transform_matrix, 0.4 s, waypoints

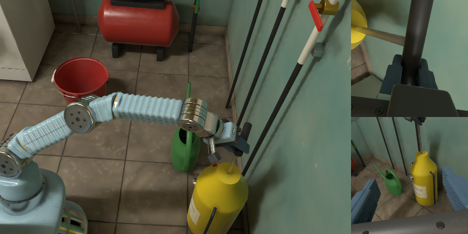R 364 -152 731, 67 71 -19, 73 -68 1, 94. L 793 187 702, 73 1 -68, 66 -25 70, 25. Camera 554 -330 1509, 4 61 -79, 100 3 7
right matrix: 0.123 0.729 0.673 0.364 0.144 -0.685 0.715 -0.152 0.982 0.009 -0.189 0.731; gripper: 0.094
left matrix: 0.162 0.665 0.729 0.793 0.968 -0.252 0.015 0.187 0.194 0.703 -0.684 0.702; gripper: 0.025

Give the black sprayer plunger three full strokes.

right matrix: 0.122 0.729 0.674 0.364 0.144 -0.685 0.715 -0.152 0.982 0.010 -0.189 0.731
left matrix: 0.158 0.652 0.742 0.794 0.968 -0.252 0.016 0.188 0.197 0.715 -0.671 0.650; gripper: 0.000
